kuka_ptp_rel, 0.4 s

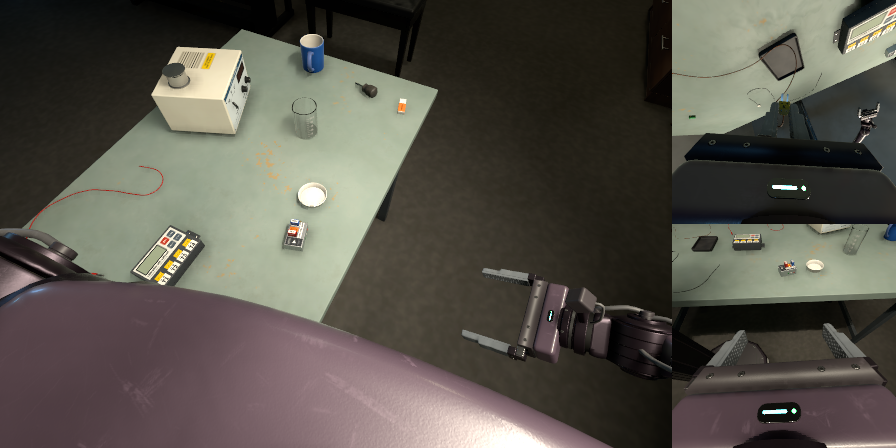R joints 57 80 -99 116 -19 25 -147, 359 -148 974, 12 83 -54, 99 -9 8, 110. L joints -3 79 -96 17 -4 109 -45, 28 691 981, -9 -73 -67, 81 -44 38, 15. Torso joints 850. Base. Camera 114 27 1544, 46 18 -87, 37 -93 0

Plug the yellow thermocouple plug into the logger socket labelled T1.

L: PTP_REL {A1 11.57, A2 7.03, A3 -8.08, A4 15.88, A5 10.18, A6 -7.26, A7 16.36}
L: GRIP(0.0)
